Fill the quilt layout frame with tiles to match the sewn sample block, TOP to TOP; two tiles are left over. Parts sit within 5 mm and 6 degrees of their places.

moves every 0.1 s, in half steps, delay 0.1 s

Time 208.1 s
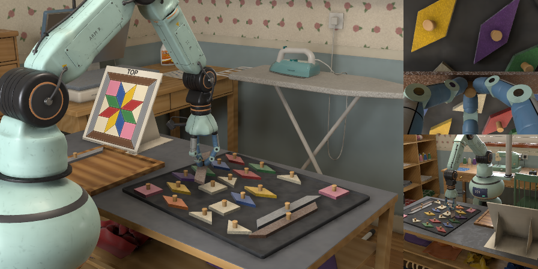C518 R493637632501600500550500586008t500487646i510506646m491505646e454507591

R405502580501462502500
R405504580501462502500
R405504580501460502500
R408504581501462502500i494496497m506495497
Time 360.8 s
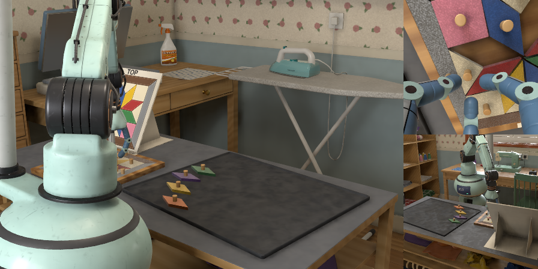C518 R433639650500600499492501600025t500479646i518510646m483511646e439516587

R629498500500492497500
R629504500502492499500
R630506502500492500500
R628510503500492500500
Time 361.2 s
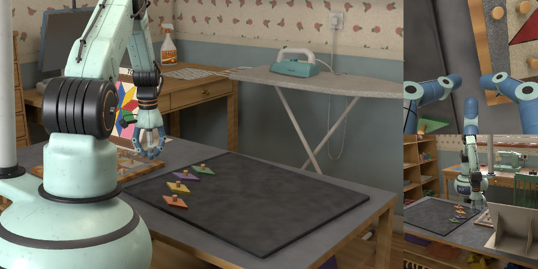C518 R465639650500600500485500599025t500479646i518510646m482511646e458518586

R624514501502492499500
R612512500500492497500
R592512500500494497500
R567510500500496497500
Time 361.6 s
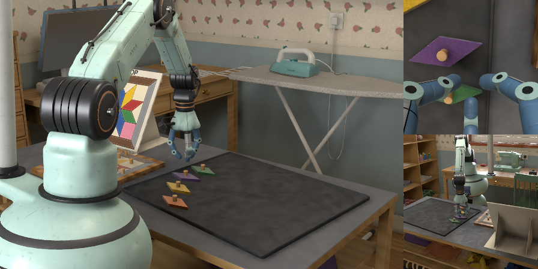C518 R491641650500600500479500598025t500479646i518510646m482511646e470525586

R544506500
R523502501500498500500
hold
R500500500
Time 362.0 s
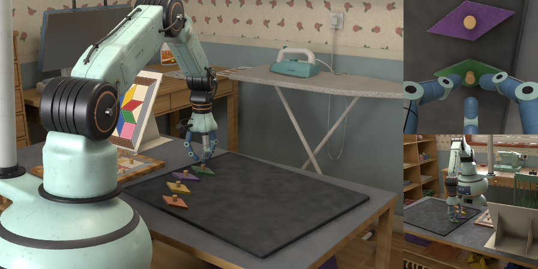C518 R499642650500600500478500597025t500479646i518510646m482511646e473527585

hold
R500502500
R499514498502500499500
R499526496
R499526496
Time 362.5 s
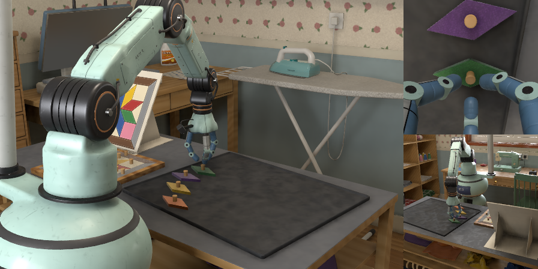C518 R499643650500600500478500597025t500479646i518510646m482511646e473528586

R500522500t500504500i496498500m503498500
R500516500
R500510500t500504500m503498500
Rt500504500i496498500m503498500
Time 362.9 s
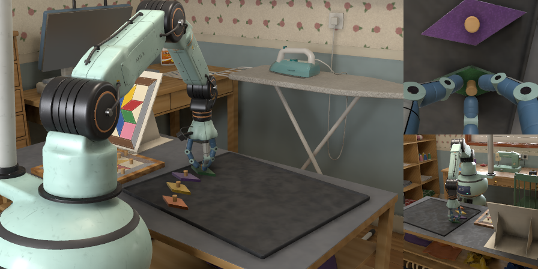C518 R499649649500600500477500597019t500483646i515509646m485509646e474530587

Rt500504500i496498500m503498500
Rt500504500m503498500
Rt500501500i498499499m502499499
Rt500504498i494496497m506496497
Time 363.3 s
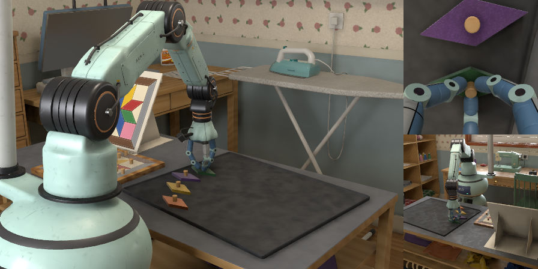C518 R499649649500600500477500597012t500487646i512507647m487508646e474531587

Rt500505497i492495496m508495496
Rm506496497
R500494500t500505498m506497497
R498484501i494497497
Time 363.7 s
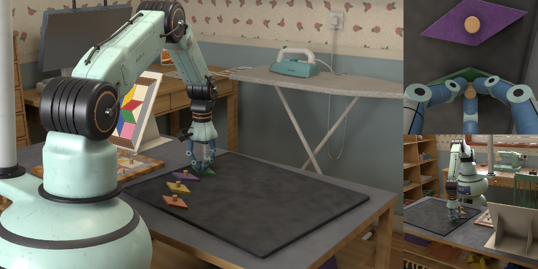C518 R499649649500600500477500597008t500488646i510506646m489506645e474530587

R487468499500502500500
R468456501500504500500
R434460501500506500500
R402472502500510500500
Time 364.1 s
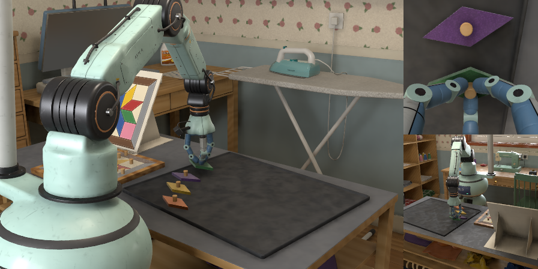C518 R496642650500600500479500598008t500488646i510506646m489506645e471525585

R387484501500512500500
R384490501498512501500
R384496501498512501500
R384500501498512501500
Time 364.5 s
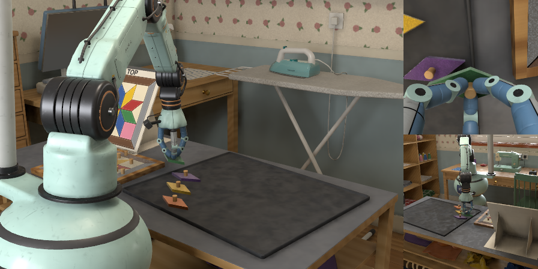C518 R473638650501600501487500599008t500488646i510506646m489506645e459518585

R385502502500512503500
R385502502501512502500
R387506501500512500500
R390508501498512501500
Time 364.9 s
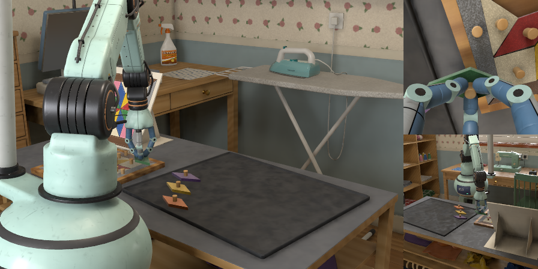C518 R444639650501600500498500600008t500488646i510506646m489506645e443516587

R400508502500512503500
R416508500500510503500i495496497m505496497
R440506502
R460504502500504500500
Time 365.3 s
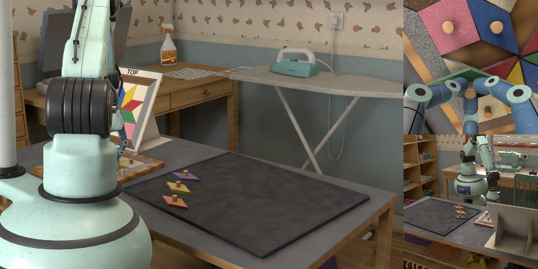C518 R424640650501600500506500600008t500488646i510506646m489506645e433518588

R480502500
R494502499501500502500
hold
hold
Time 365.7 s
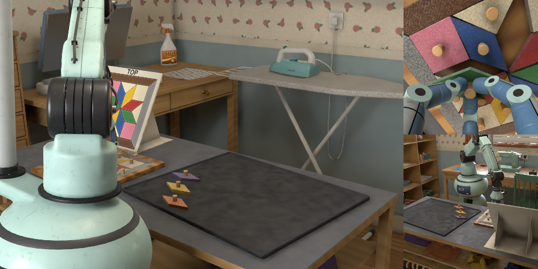C518 R420641651500600500507500600008t500488646i510505646m489506645e431518588

R498510501498496501500
R498520501498494501500
R500524500
R500518500500498500500
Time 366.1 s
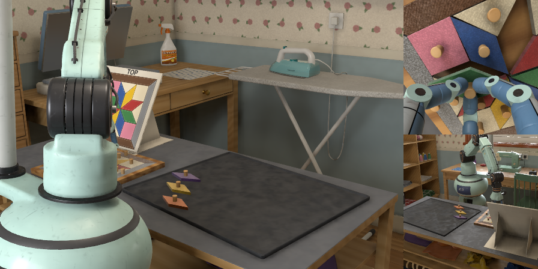C518 R420644651500600499504501600008t500488646i510505646m489506645e431521589

R500510500
hold
hold
R498502501500500497500
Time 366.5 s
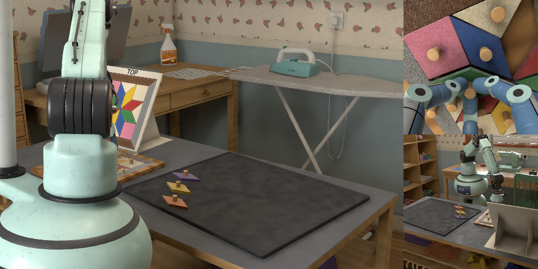C518 R420646651500600499504501600008t500488646i510505646m489506645e431522590

R496504501
R497508500
R500512500499502498500
R503512500
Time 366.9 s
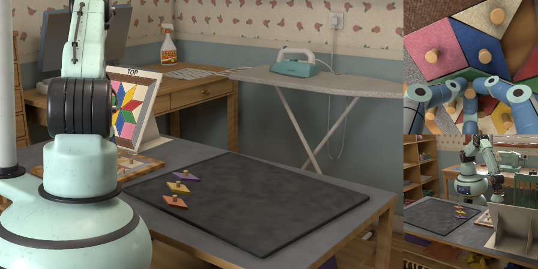C518 R419647651501600499504501600008t500488646i510505646m489506645e430523590

R500510500t500506497i495496497m505497498
R502506499
R502504499500502500500
hold
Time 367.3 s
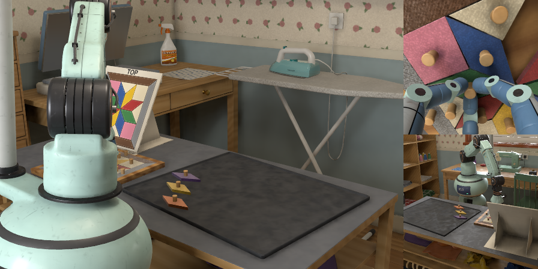C518 R419649651502600499504501600008t500488646i510505646m489506646e430524591

hold
R500500500t500504498i497497498m504497498
R500498500t500501499i499499499m501499499
R500496500t500499500i501501500m499501500
R500494500t500497500i503502500m497502500
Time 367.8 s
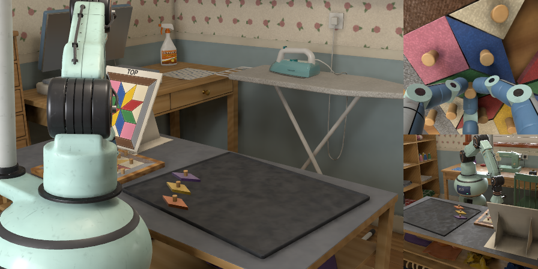C518 R420649651502600499505501600009t500488646i510506646m489506646e430524591

R500488500t500495500i504502500m496503500
R502478499t500493500i506503500m494503500
R514466492500504500500t500495501i505503501m496502501
R533462484501510502500
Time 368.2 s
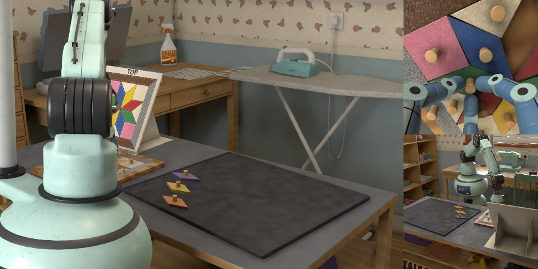C518 R420645650502600499506501600021t500481646i515508646m484509646e431520589

R561470468501518502500
R586482455500524500500
R599492450500528500500
R601496448500530500500
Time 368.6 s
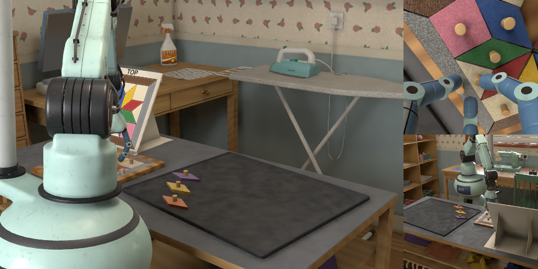C518 R435639643501600500520500598024t500480647i517510647m482510647e442511584

R600500447500530500500
R599502450500530500500
R599506450500530500500
R597510449500528500500
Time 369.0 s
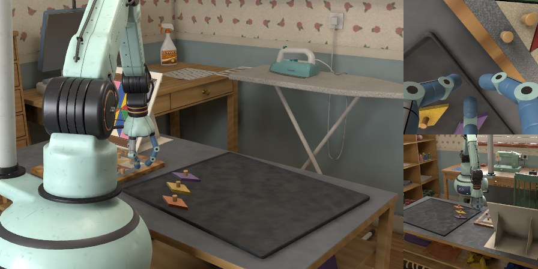C518 R455639633500600500540500592025t500480647i518510647m482510647e451507580

R587510456500524500500
R573510464500520500500
R553510474499516498500
R534506482499510498500
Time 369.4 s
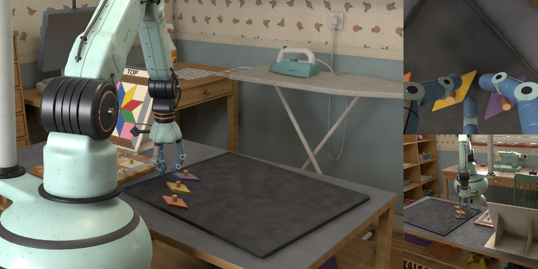C518 R475642622499600501557500582025t500480647i518510647m482510647e464506576

R516504491
hold
R500500500
hold
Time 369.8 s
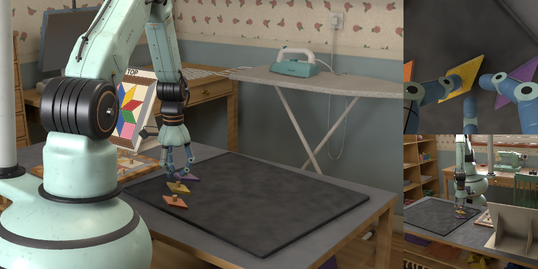C518 R478643621500600500560500580025t500480647i518510647m482510647e465506575

R500496500
R491474501
R481450501500502500500
R471436504
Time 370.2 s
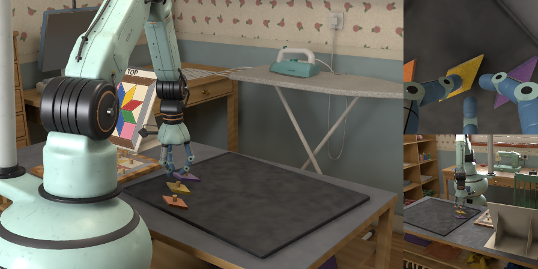C518 R477639621500600500560500580025t500480647i518510647m482510647e463502573

R465434506
R469448505
R478464504498500501500
R490484503
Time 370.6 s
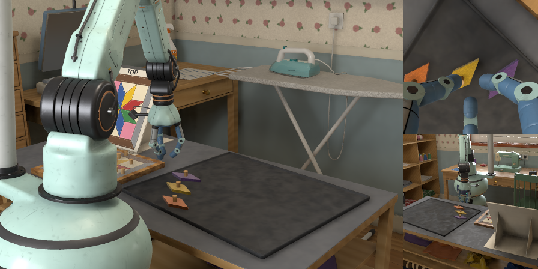C518 R471627622500600501560499580025t500480647i518510647m482510647e459496568

hold
R500500500
hold
R503504498
R517524490
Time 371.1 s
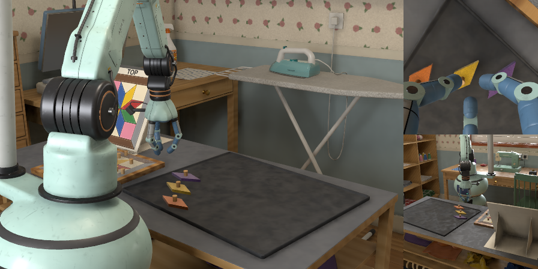C518 R470625622500600500560500580025t500480647i518510647m482510647e458495567

R531544482500502500500
R541560478
R541566475500502500500
R533554481
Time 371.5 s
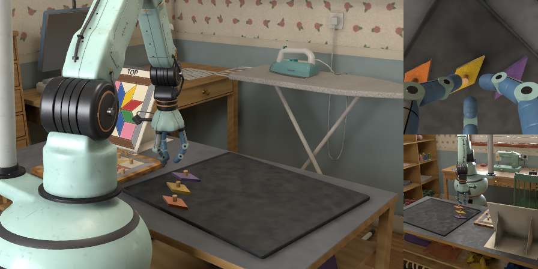C518 R475633619500600500561500579025t500480647i518510647m482510647e462499570

R522536486
R510518493
R503506498
hold
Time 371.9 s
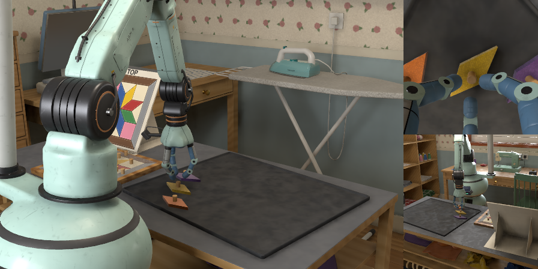C518 R481642616499600500562500579025t500480647i518510647m482510647e467504573

hold
R501516502500502497500
R501530502
R501530502500500500500
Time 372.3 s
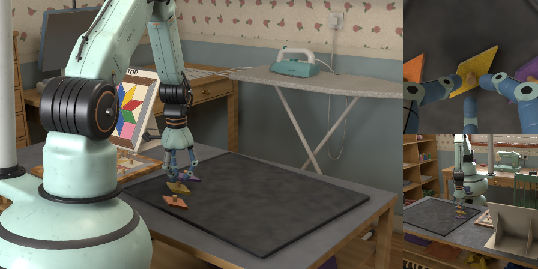C518 R481645616501600500562500578025t500480647i518510647m482510647e467506575

R500524500t500505500i496498500m505497500
R500516500
R500510500t500505500i495497500m505497500
Rt500505500i495497500m504498500
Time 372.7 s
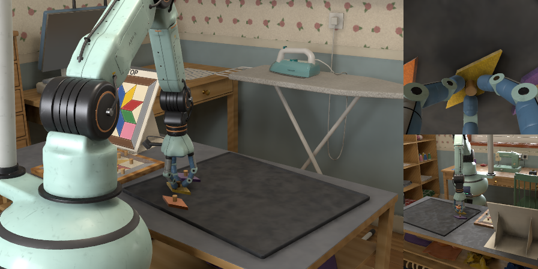C518 R481649616500600500562500578017t500484647i515508647m486508647e468509577

Rt500503499i496498498m504498498
Rt500506497i493496496m508495496
Rm507496496
Rt500504498i496497498m504498498
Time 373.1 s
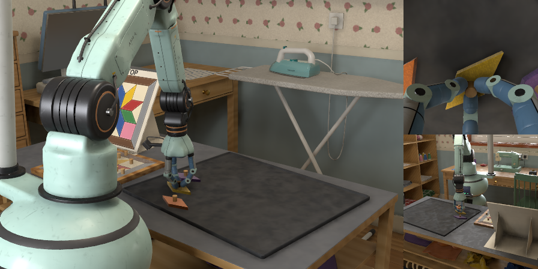C518 R481649616500600500562500578009t500487646i511507646m490505646e468509577

hold
R500498500m504498498
R500492500
R497484500i495496498
R488470504500494500500m505497498
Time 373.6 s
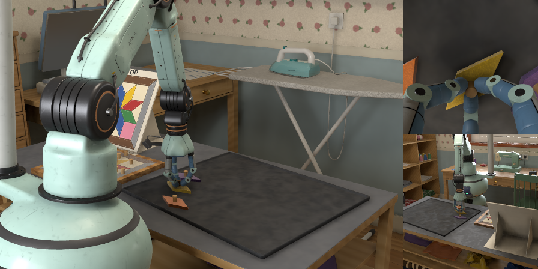C518 R481648616500600500562500578008t500488646i511507646m490506646e467508576

R473458514500488500500i495496497
R444458531500474500500t500504498m505497497
R416470541500460500500
R402482549500454500500t500505498
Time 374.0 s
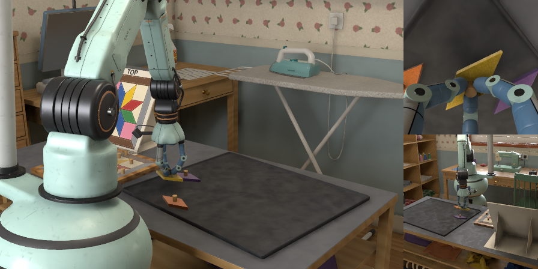C518 R472640621501600500550499587008t500487646i511506646m491505646e462504574

R399490552498452501500
R398494554498452501500
R400496553500452500500i494496497m506497497
R399498552501454502500
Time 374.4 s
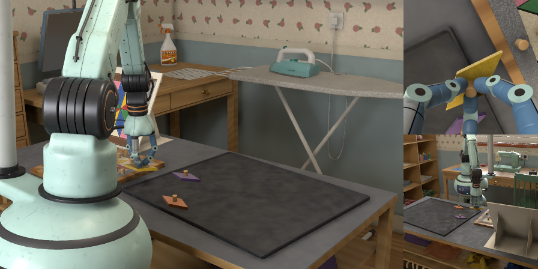C518 R447638633501600500511500599008t500488646i511506646m491505645e446506580

R399500552501454502500
R399504552501452502500i494495497
R397506553501452502500
R399508552500452500500
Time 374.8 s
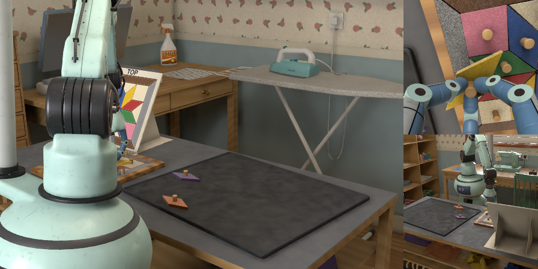C518 R427638643501600500479500598008t500487646i511506646m491505645e437510584

R402508552500454500500
R410508546501458502500
R426508537501466502500
R447506529501474502500
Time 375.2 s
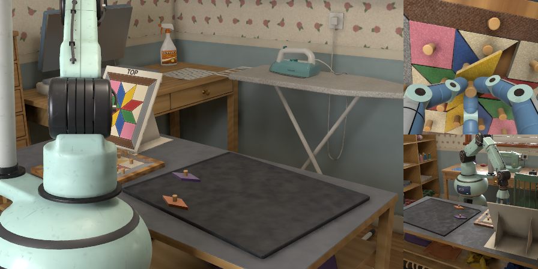C518 R405640655501600499446501584008t500487646i511506646m491505645e423522589

R467504519501484502500
R484502509501492502500
R494500502
hold
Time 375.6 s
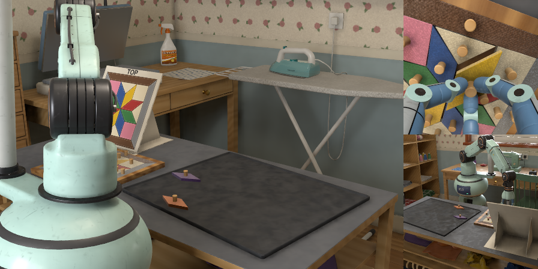C518 R400640657500600500440500580008t500487646i511506646m491505645e421526590

hold
R502512503500502500500
R504524505499504498500
R502528503
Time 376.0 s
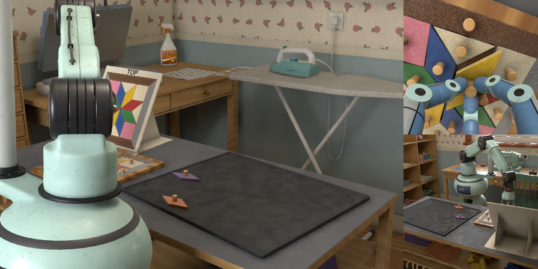C518 R400643658500600499441501581008t500487646i511506646m491505645e420528591

R500522500
R500518500
R500514500
R500512500
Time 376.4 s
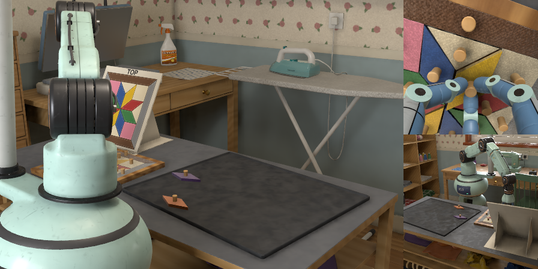C518 R400647658501600499441501581008t500487646i511506646m491505645e420531592

R499510498
R499506498
R499504498
hold
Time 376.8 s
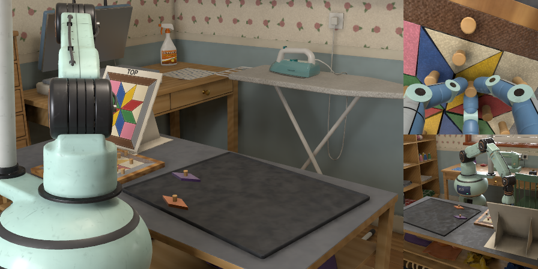C518 R400649657501600499441501581008t500487646i511506646m491505646e420532592

hold
R500500500t500504498i496496497m504497497
R500498500t500501499i499499499m501499499
R500496500t500499500i501501500m499501500
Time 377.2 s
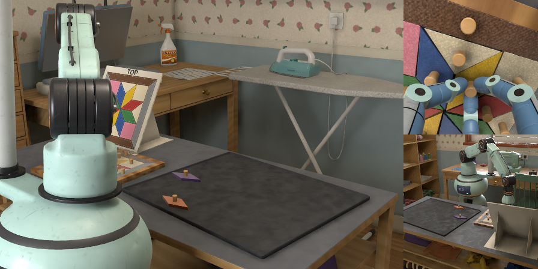C518 R400649657501600499441501581009t500487646i511506646m490505645e420531592

R500494500t500497500i503502500m497502500
R500486500t500495500i504503500m496503500
R500476500t500493500i506503500m494504500
R499460496t500495501i504502501m495503501
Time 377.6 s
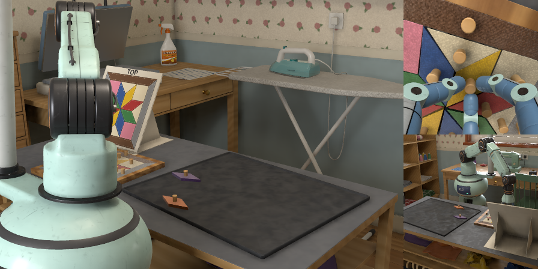C518 R400646657501600499441501581018t500482646i515509646m486508645e420529592

R499442486t500494501i506503501m493504501
R498418470t500484501i514508501m484509501
R497400455t500473500i524514500m476514500
R496394444t500467500i530518500m469518500
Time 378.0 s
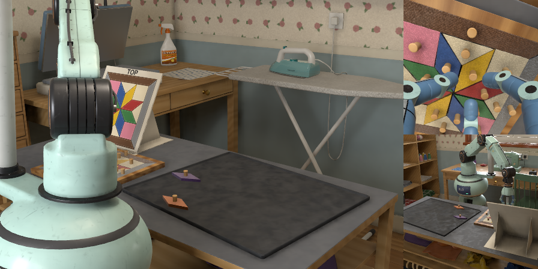C518 R400628652501600500441500581051t500465647i529516647m472517647e421514584

R496400436498500501500t500463499i533520499m466519499
R494404430t500467500i530517500m470517500
R494408428i522512499m479512500
R496418434i513507499m488507499
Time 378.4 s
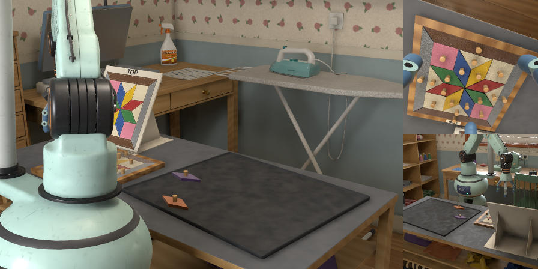C518 R398609639500600500441500581130t500426648i563536648m437536647e424499573

R496432444t500493499i505503499
R498450460
R498468474t500498499
R499484488t500501500
